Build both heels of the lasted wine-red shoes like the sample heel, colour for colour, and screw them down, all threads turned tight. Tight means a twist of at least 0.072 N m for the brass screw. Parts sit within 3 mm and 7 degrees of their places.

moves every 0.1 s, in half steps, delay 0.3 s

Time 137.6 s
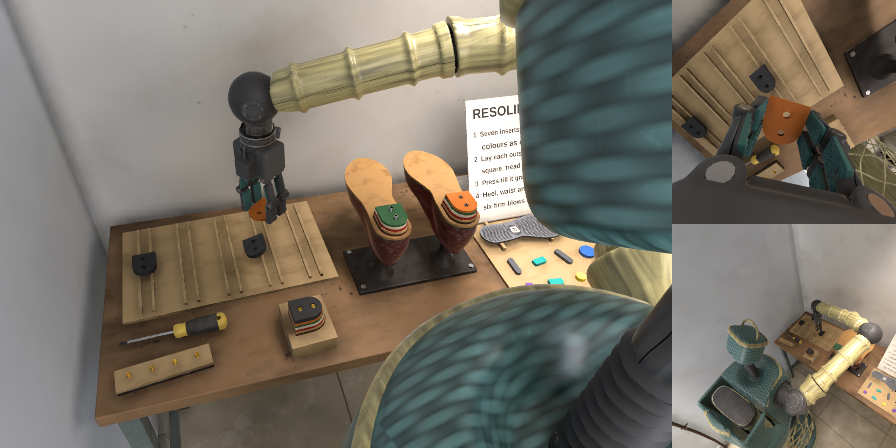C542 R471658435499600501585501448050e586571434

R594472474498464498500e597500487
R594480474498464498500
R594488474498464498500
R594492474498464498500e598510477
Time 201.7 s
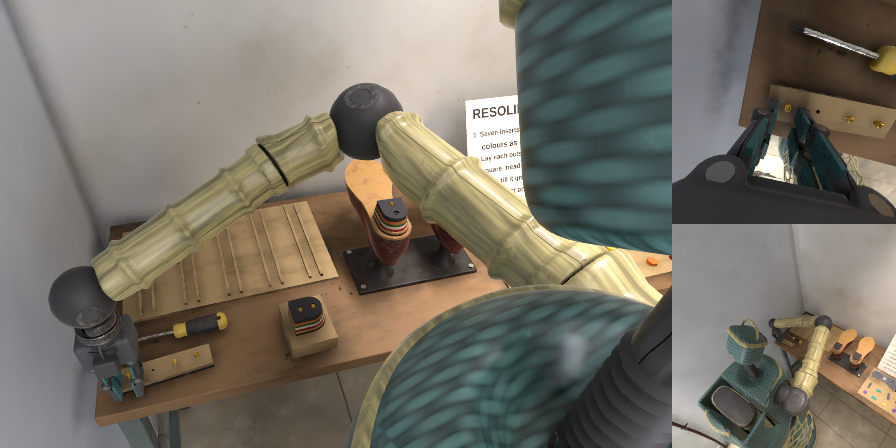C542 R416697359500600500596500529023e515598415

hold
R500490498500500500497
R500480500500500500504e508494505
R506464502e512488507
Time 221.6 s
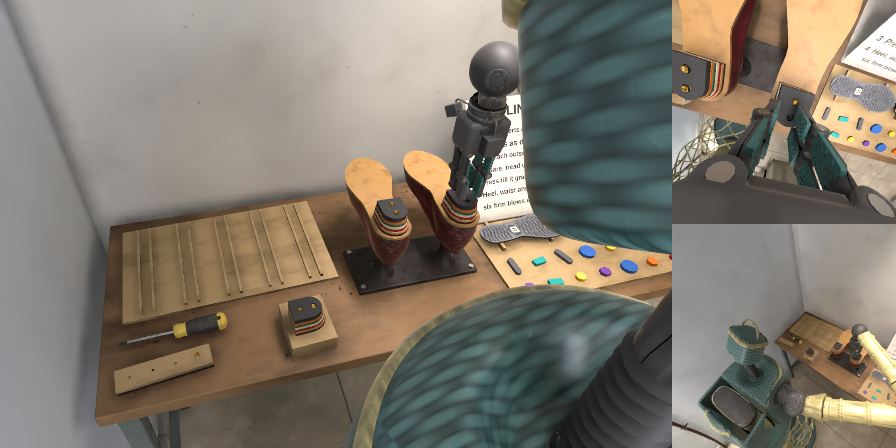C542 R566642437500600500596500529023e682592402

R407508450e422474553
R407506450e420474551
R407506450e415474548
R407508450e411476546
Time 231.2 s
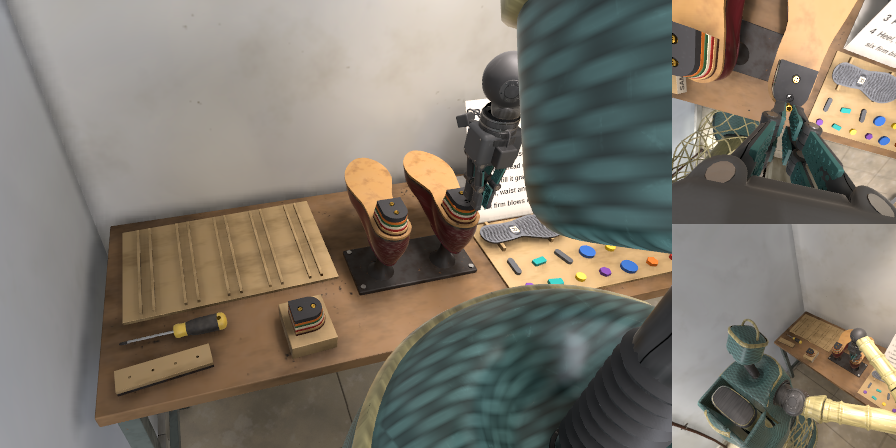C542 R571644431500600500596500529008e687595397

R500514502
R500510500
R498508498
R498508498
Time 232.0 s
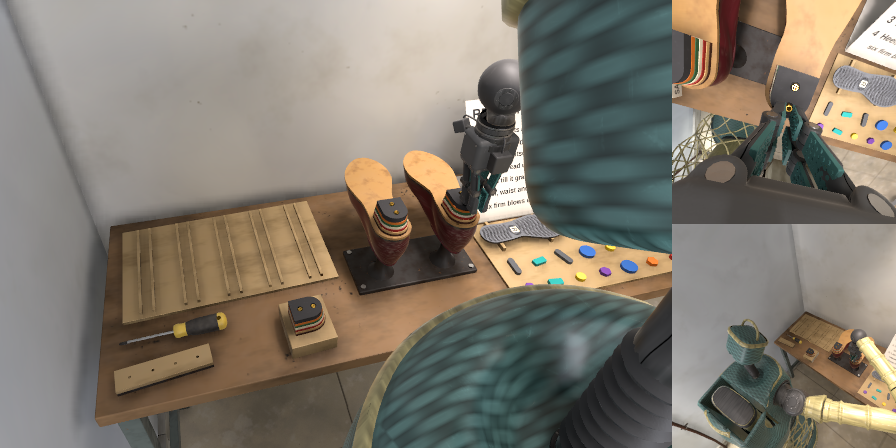C542 R571648433500600500596500529008e686596398

R500492498500500500500
hold
R498500498
R498504498
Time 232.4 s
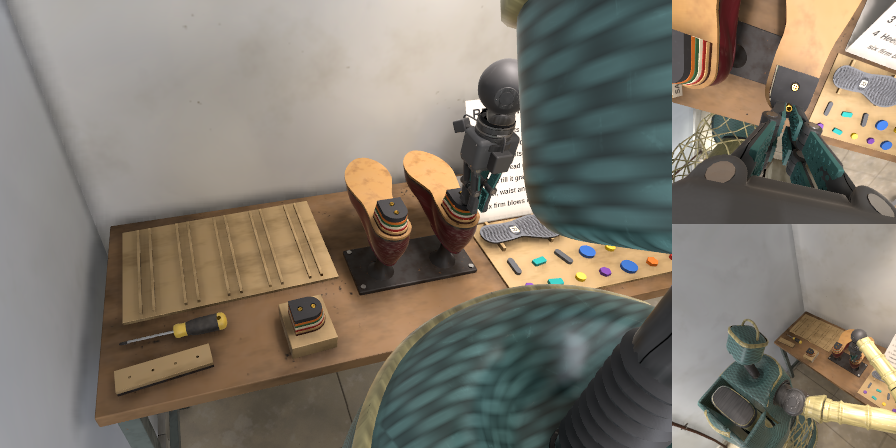C542 R571648433500600500596500529008e686596398

R498508498
R500508500
R500506500
hold
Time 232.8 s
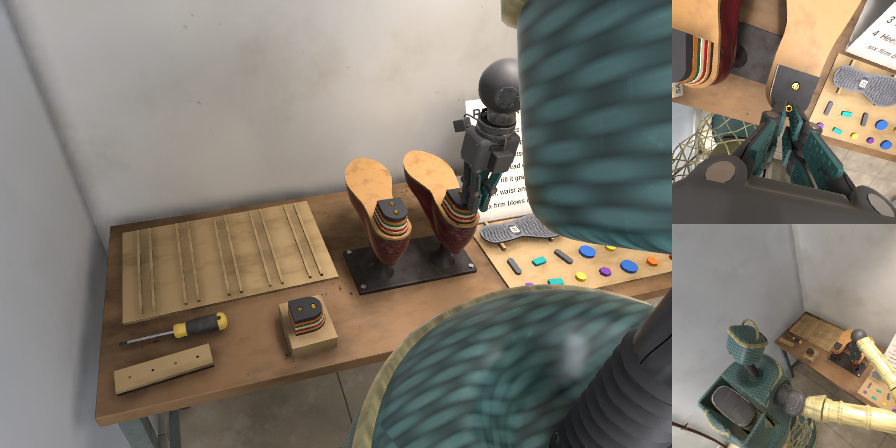C542 R571648433500600500596500529008e686596398

hold
hold
R498498500500500500510
R498498500500500500508
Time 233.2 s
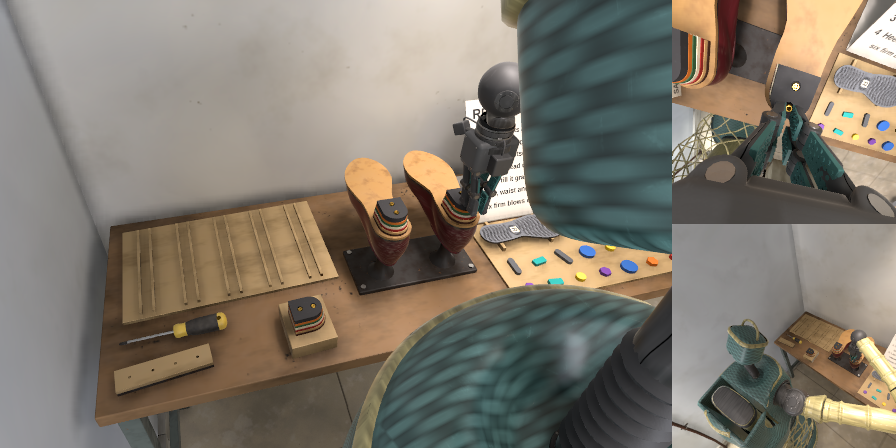C542 R571649433500600500596500529008e687596398

hold
hold
R500494498
R500484498
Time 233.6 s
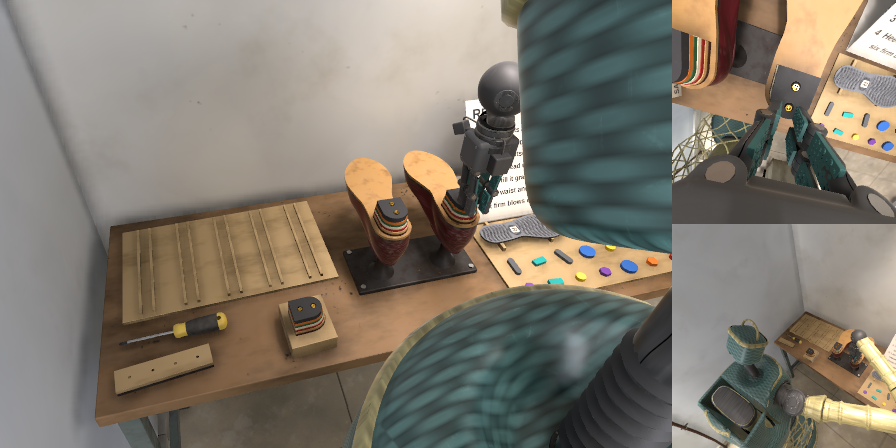C542 R571649433500600500596500529016e686596398

R494472498500502500530
R484462495500506500500
R469470490500510500500
R453486487500516498500e468482532
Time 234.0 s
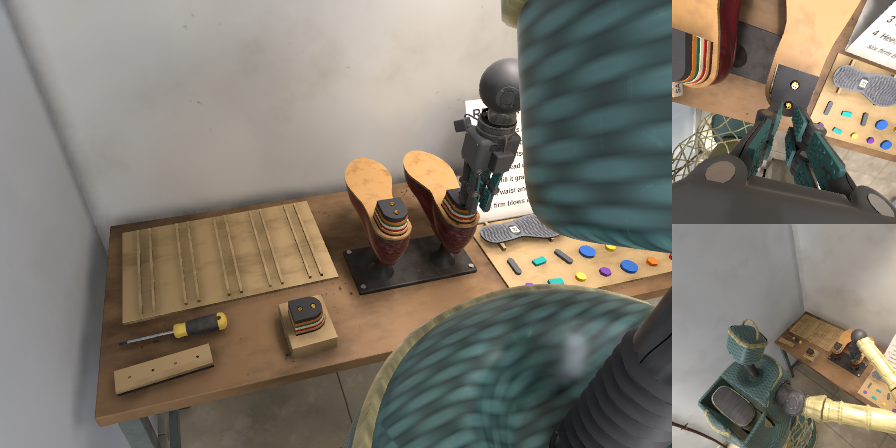C542 R571647433500600500596500529016e687596398

R435498482500522498500e451482545
R417504476500528500500e434476554
R406508472500532500500e422470559
R400508471500534500500e418468559
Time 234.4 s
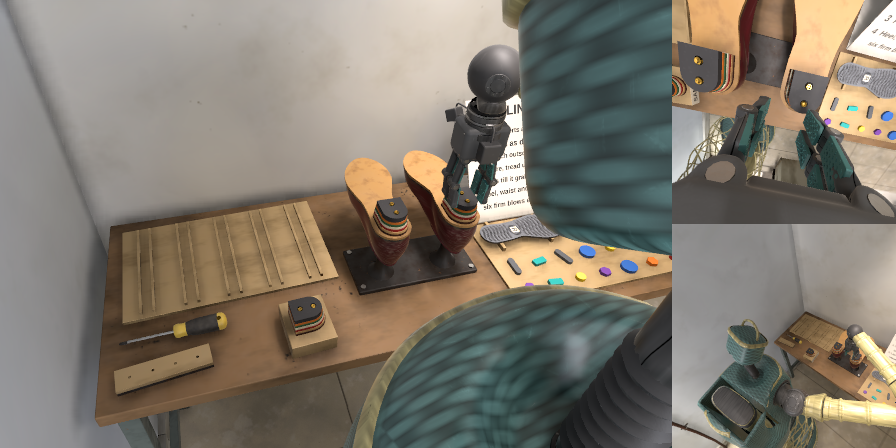C542 R563642431500600500598500519046e682592402

R396508469502536502500e408466556
R396506469502538502500e404470554
R396506469500538502500e396476551
R394508471500536502500e395472545
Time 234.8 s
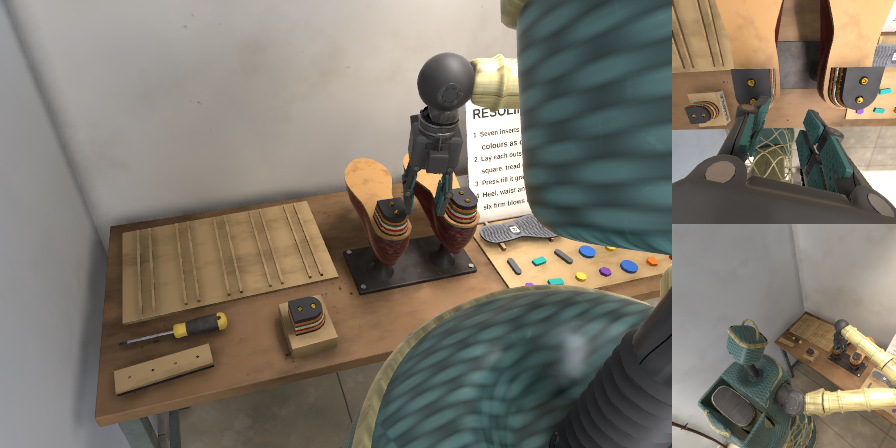C542 R542644424501600500600499494046e665585415

R394508471500536502500e389476541
R396506469500536500500e389480537
R394508469500538502500e388480530
R394508471502538502500e388478522
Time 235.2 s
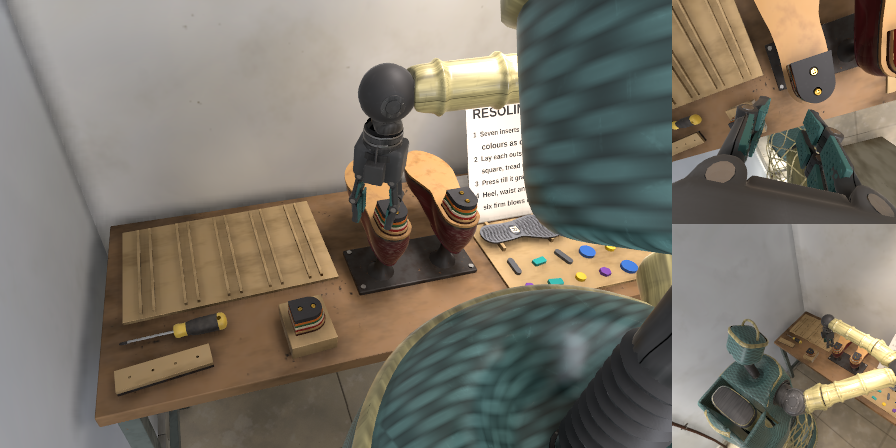C542 R519646418501600500594499467046e642579426

R394508471502536502500e385478516
R396506471500536502500e387486512
R396506471500536502500e391490509
R396508471502536502500e390490502
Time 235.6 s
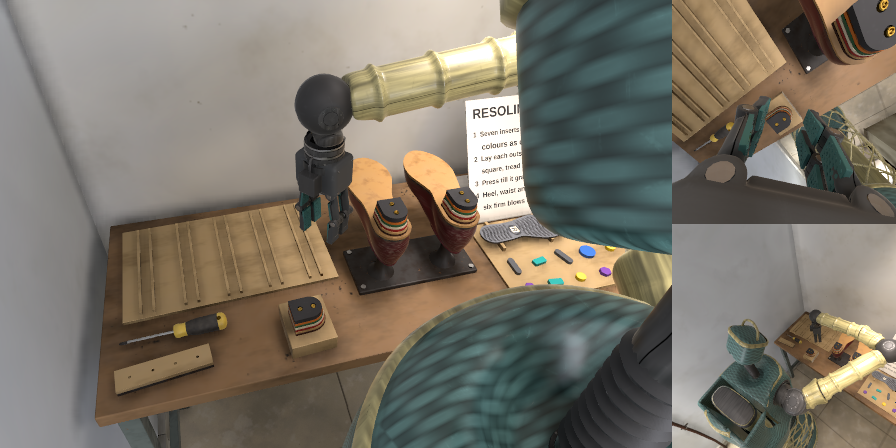C542 R496647410501600500581499441046e617574433

R394508469502538502500e388488496
R394508469500538502500e388490490
R398510471500536502500e393494487
R402516473502534502500e399500485
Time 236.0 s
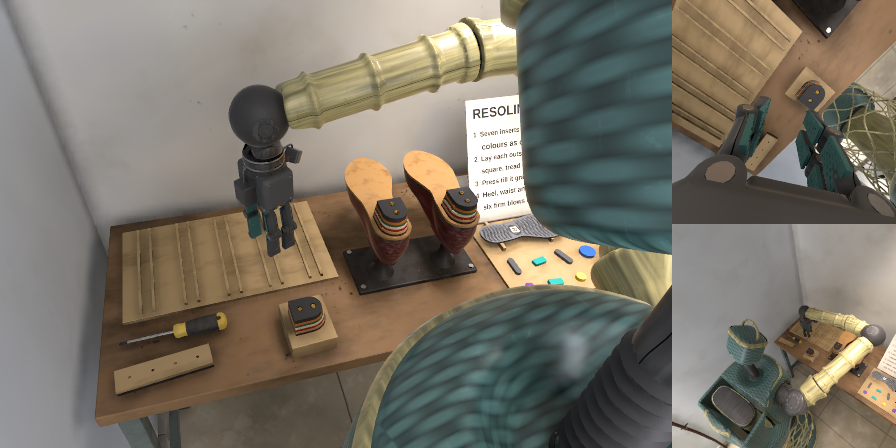C542 R473649404501600500562500421046e591571434

R413534476502530502500e409512486
R431558481500524502500e426528491
R451580489500518502500e442538496
R470596496502510502500e458546501
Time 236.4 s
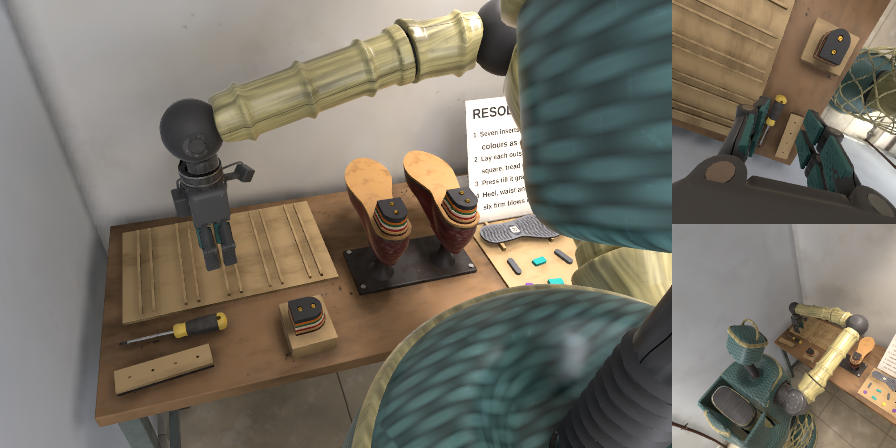C542 R451653397501600500538500408046e567569431

R486598499502504502500e470552504
R496594500e483550507
R500580502e488542505
R502564502e494538506
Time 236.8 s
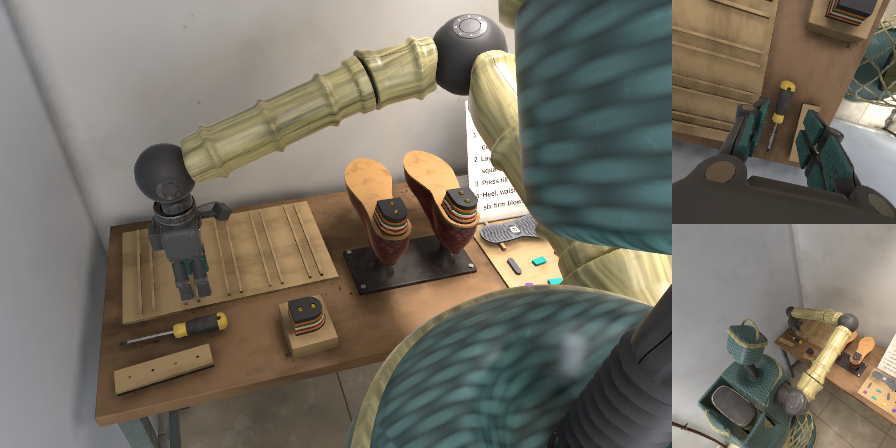C542 R442671394501600500527500404046e552577430

R502546500
R500528500
R500514500
hold
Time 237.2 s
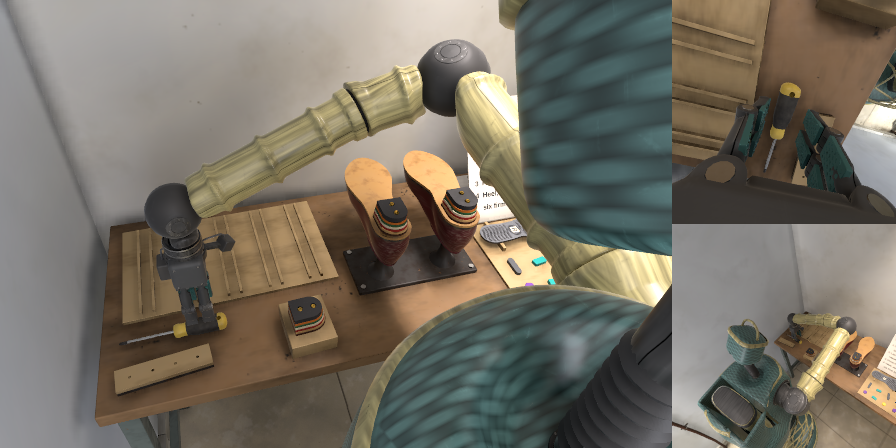C542 R441687394500600500527500404046e549587431

hold
hold
R500500498
hold
R502500498
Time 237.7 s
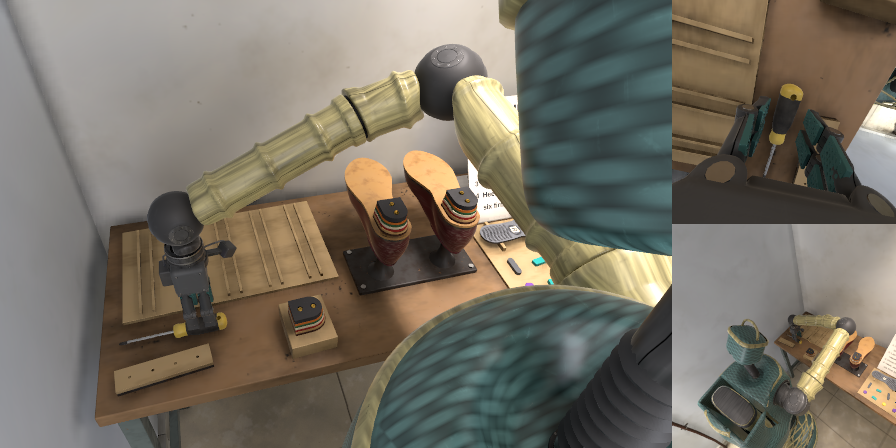C542 R441690394500600500527500404046e548589431

hold
R500500500
hold
hold
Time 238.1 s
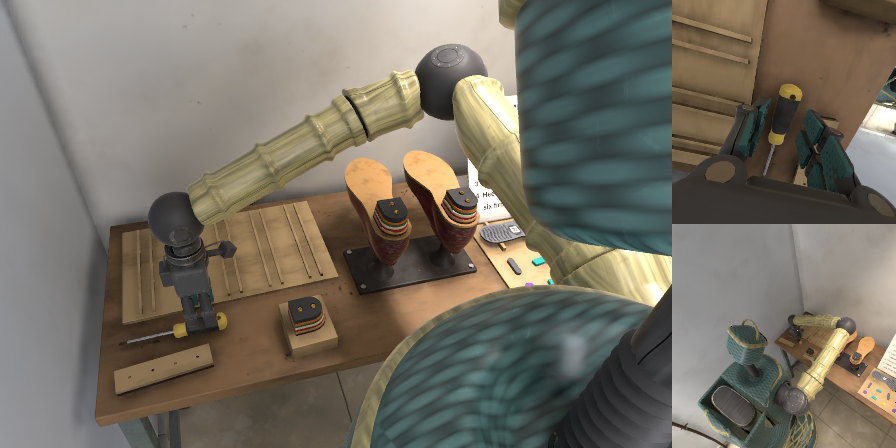C542 R442690394500600500527500404046e548589431

R500508498
R500516498
R498524498
R498530500e496520502
R500532500e494526502
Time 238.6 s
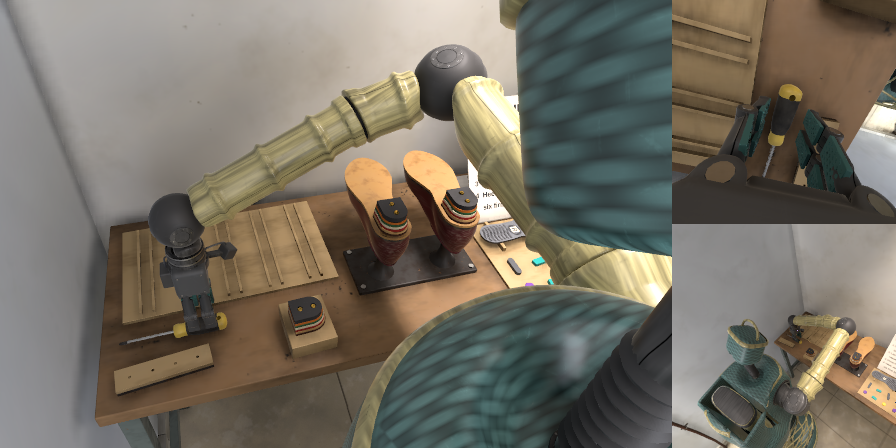C542 R442691394500600500527500404046e548589431

R500532500
R500524500
R500514500
hold
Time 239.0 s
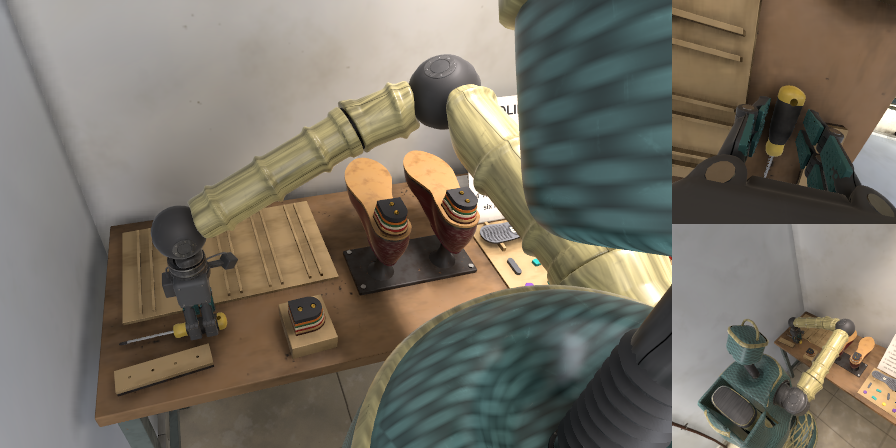C542 R441698394500600500527500404046e547593431

R500502500
R500500500500498500477
hold
hold
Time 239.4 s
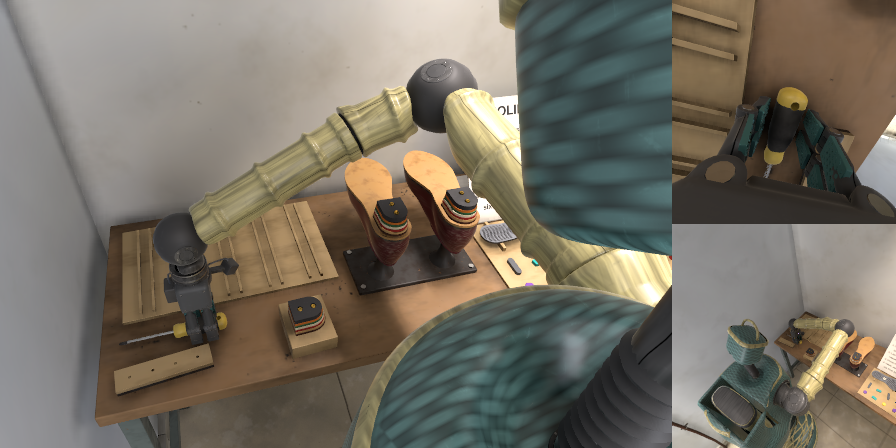C542 R441701394500600500527500404046e546595431

hold
R500498500
R500490500
R500476500
R506456502e518476503
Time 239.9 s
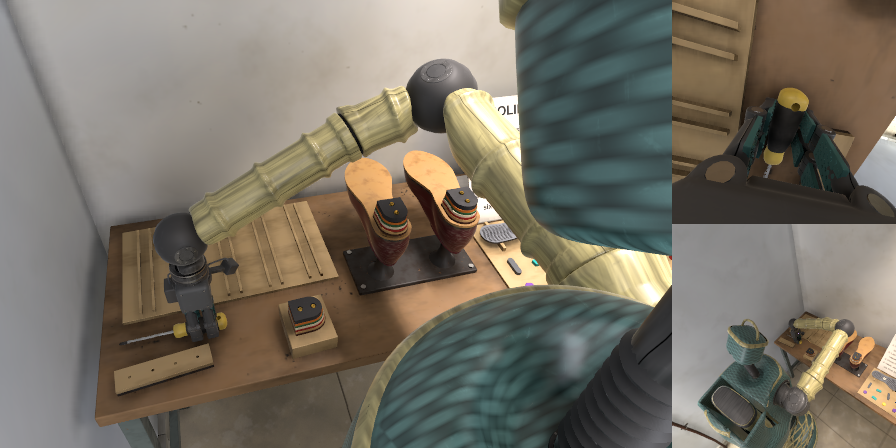C542 R441701394500600500528500404032e546595431

R514438507e530470506
R531426516e547462509
R542418525e558450508
R550416529e570450509
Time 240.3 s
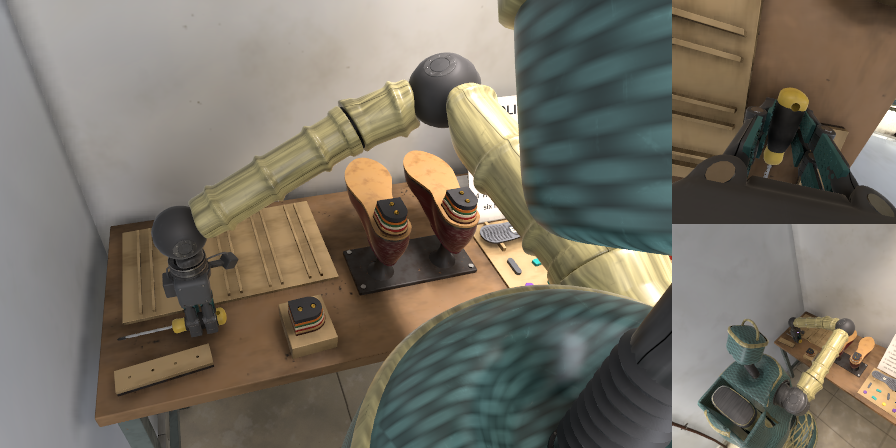C542 R442696394500600500528500404032e547592431

R554414532e574452507
R556414532e576454505
R558416534e576454501
R560422534498502498500e578460499
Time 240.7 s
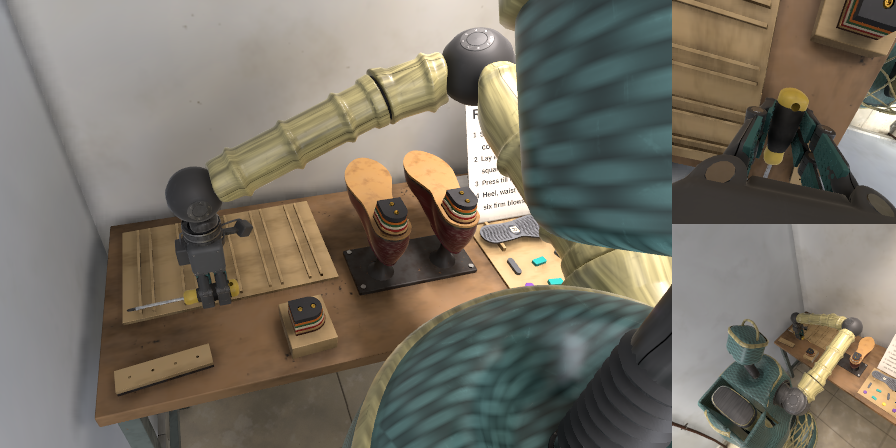C542 R450678399500600501528501404032e560582433

R564426536e580464497
R569434541e586472498
R575442545500502500500e592480496
R581452548e597484493
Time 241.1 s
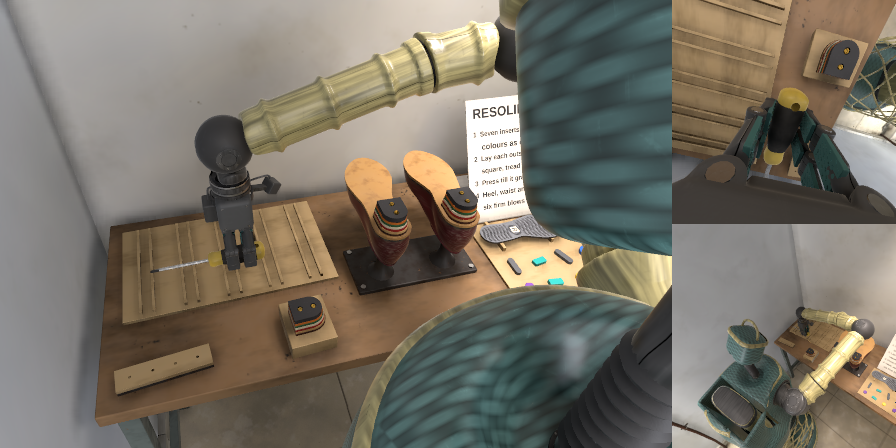C542 R463660407500600500528500404032e577572434

R585460550498502498500e595490490
R587472550498504498500e595500490
R589482552e597508489
R591490554500504500500e593514486
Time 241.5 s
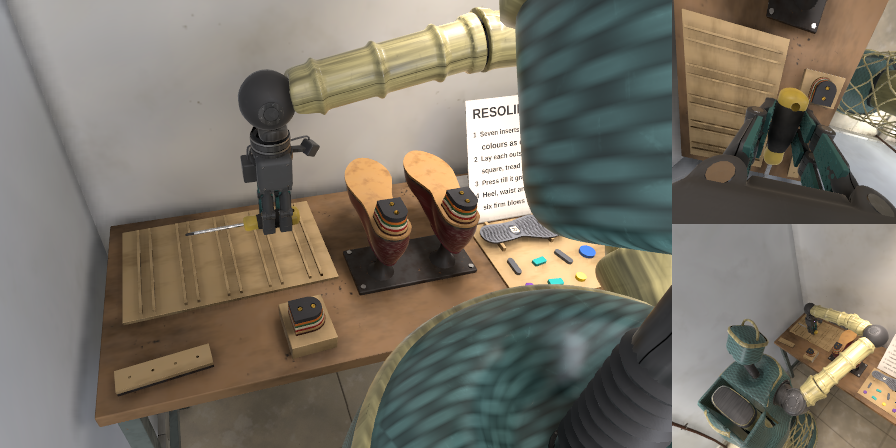C542 R479647417499600500527501404032e598567433

R593496554e593514482
R591500552500504498500e590514480
R591500552500504498500e586518478
R591498554500504498500e584520476
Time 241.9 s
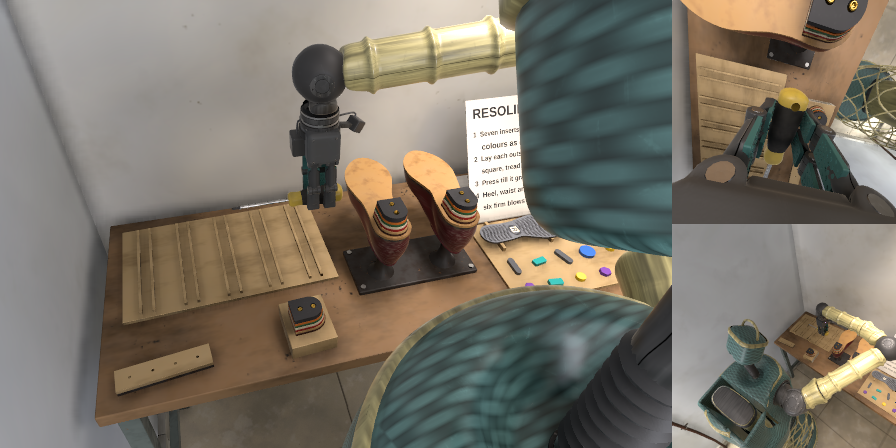C542 R499643428499600500524500403032e619568430

R591500552500504500500e580522473
R589500552500504500500e578522471
R589500554500504498500e572522471
R589500552500504498500e566522470
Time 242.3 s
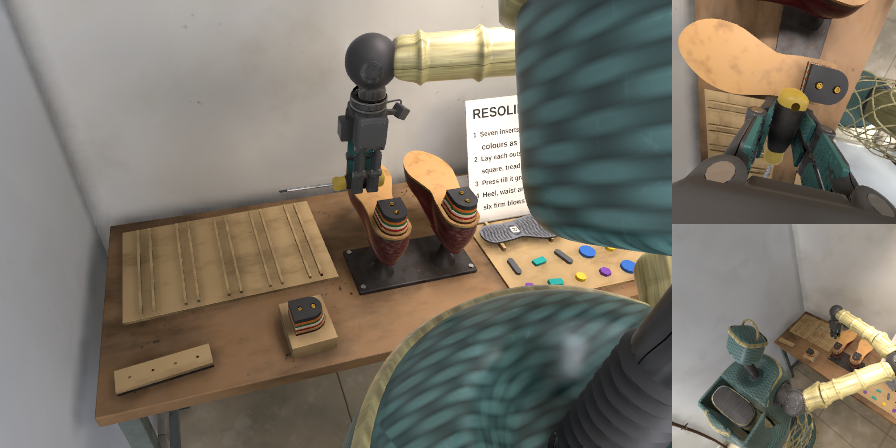C542 R519642440500600500521500402032e639572425

R589500552502504498500e566524468
R589498552502504500500
R591498552500504500500
R587502552500504498500
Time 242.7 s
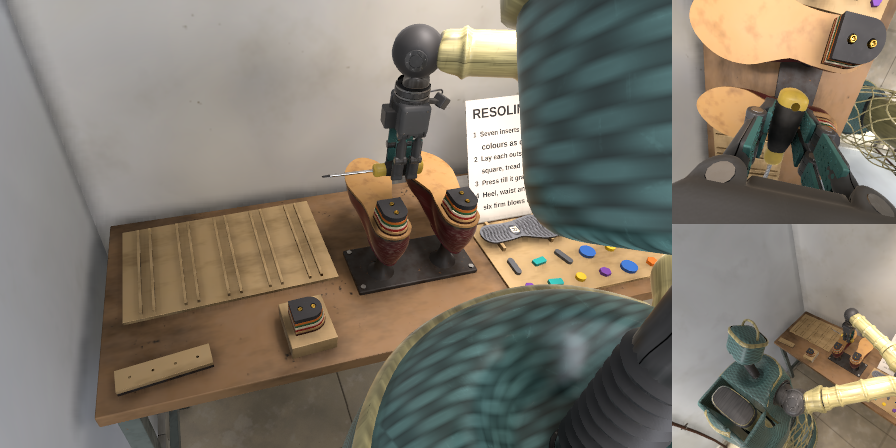C542 R539643453500600499519499402032e655578419

R581508550500504498500e544522473
R566524539500504500500e533528480
R548540527502504500500e525526486
R527548516502504498500e512520495
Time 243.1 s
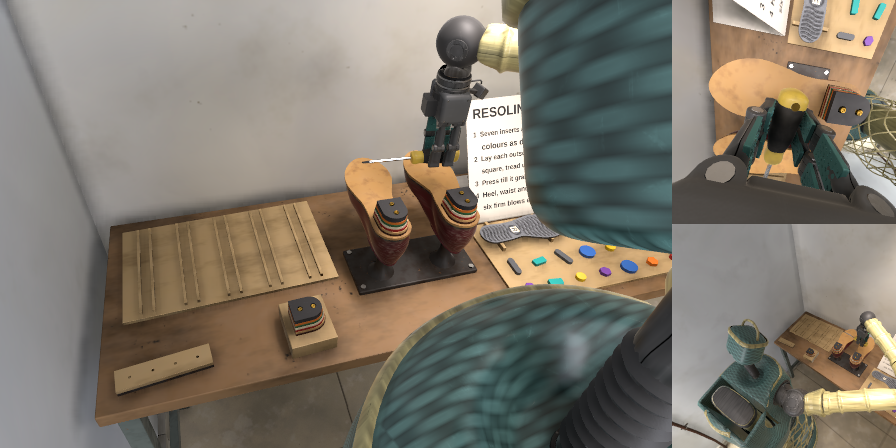C542 R559643465500600500516500401032e668582412

R510544507
R502532502
R500518498
R500512498
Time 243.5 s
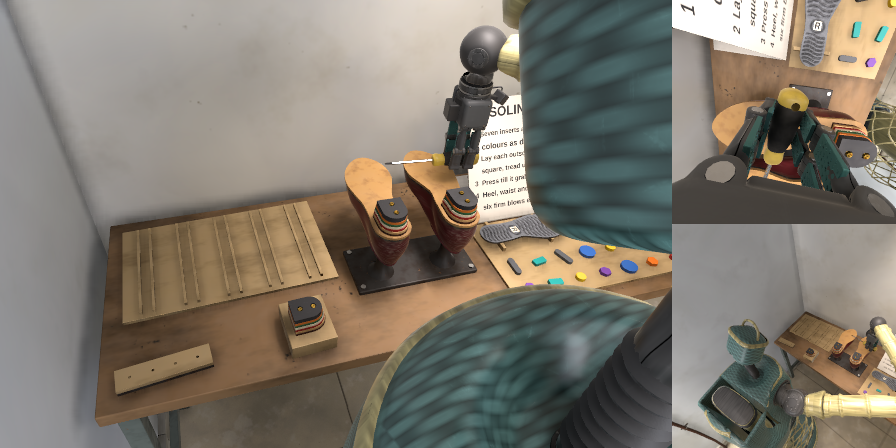C542 R571651471500600500512500401032e673587408

R498510498
R498510500
R498508500
hold
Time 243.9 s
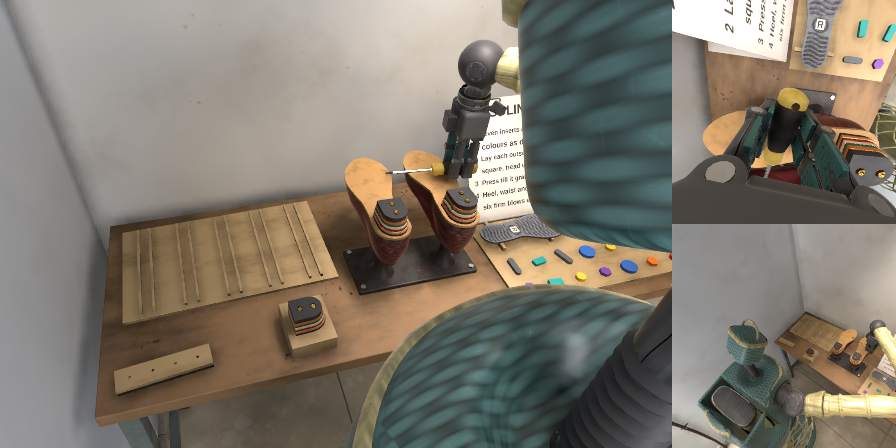C542 R571656472500600500512500401032e674589409

R498500498
hold
hold
R498500498500502500514
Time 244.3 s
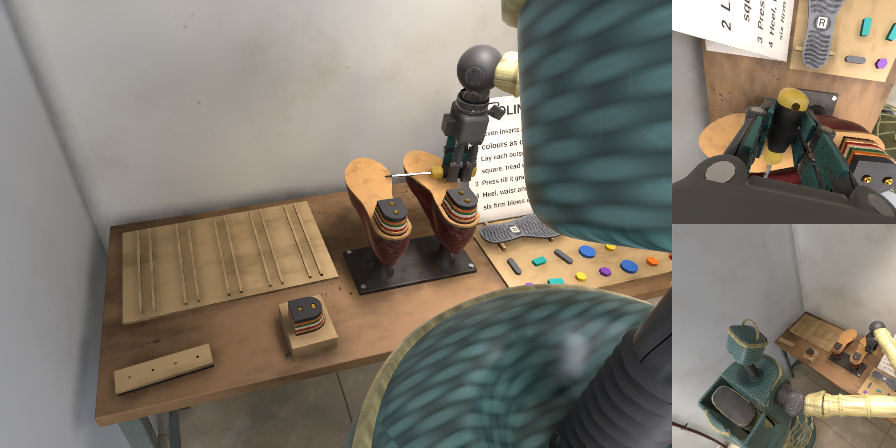C542 R571658472500600500512500401032e673589409

hold
hold
R500498500
R500498500500500506500
R502498500499500514500
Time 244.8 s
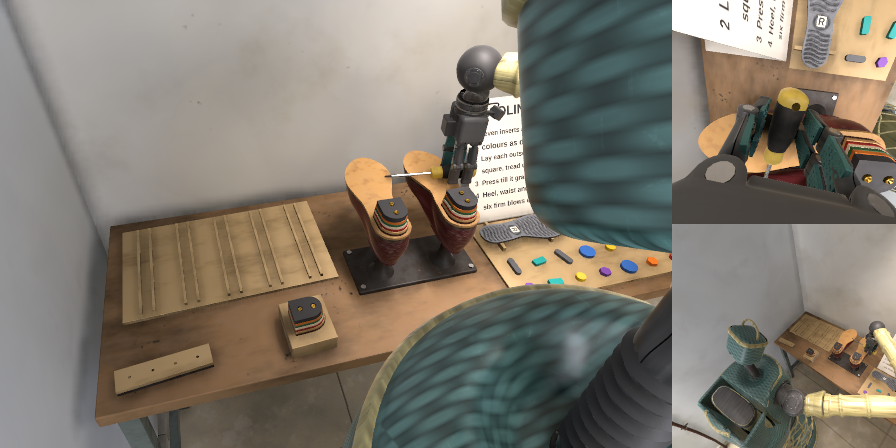C542 R571659472500600500511500401046e673589409

R504500498496500526500
R506500498493500540500
R508500499495500550500
R510500501494500552500
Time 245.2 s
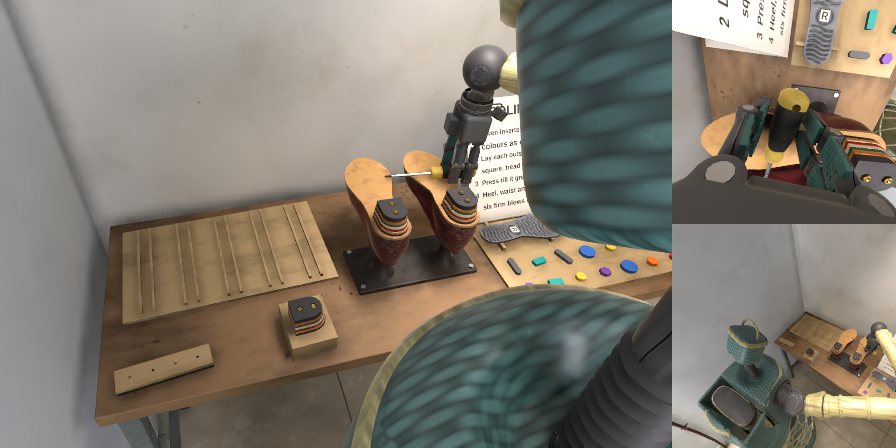C542 R571658472493600499512500401046e675590407

R508500499494500552500
R506502498494500552500
R508500501494500552500
R508500501494500552500
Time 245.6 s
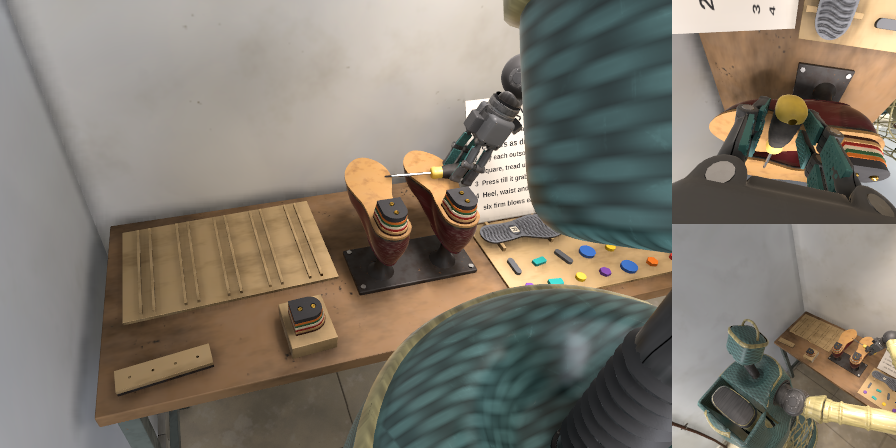C542 R573658472459591495512499401046e687598398

R508502499494500552500
R506502498494500552500
R506500500494500552500
R506502500494502552500
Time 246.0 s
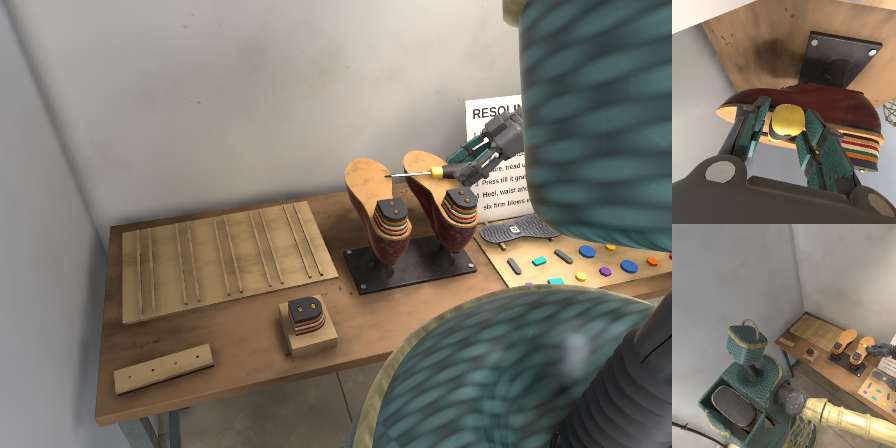C542 R575659472428569491512500401046e695605388

R508502501494502552500
R508502501494500552500
R506502500495500546500
R502502500496502534500
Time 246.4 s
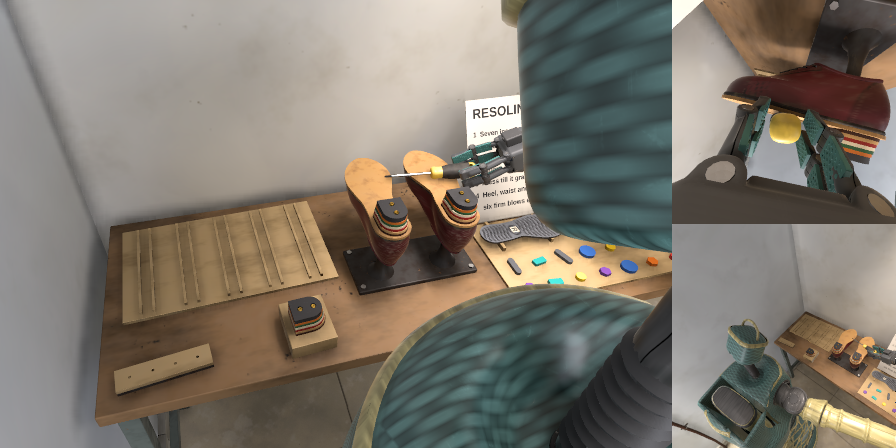C542 R576659472408537489512500401046e699609384

R500498500499502522500e496514502
R498498498499500510500
R498500498
hold
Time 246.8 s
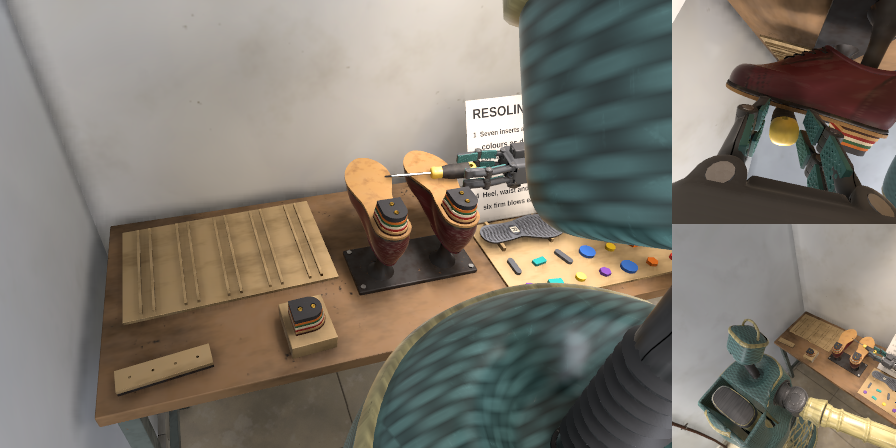C542 R578660473401508488512500401046e698612385

hold
hold
hold
R496498498
R496498498
